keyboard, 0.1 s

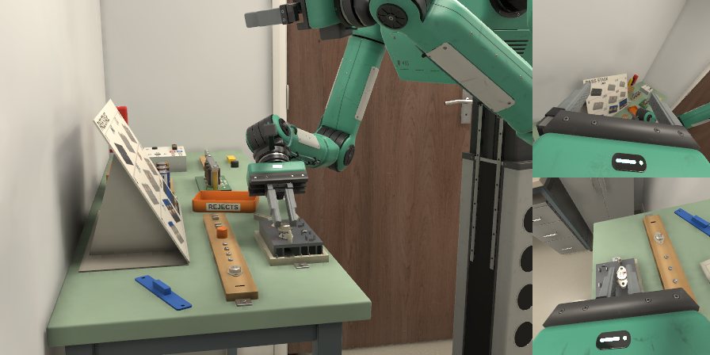R 32 318 1125, 14 63 -76, -98 0 -18, 19. L 22 -44 967, -73 7 68, 66 -18 72, 110. Base. Camera 388, 0 21 98, 100 1 0

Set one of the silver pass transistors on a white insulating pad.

R> f2 x3
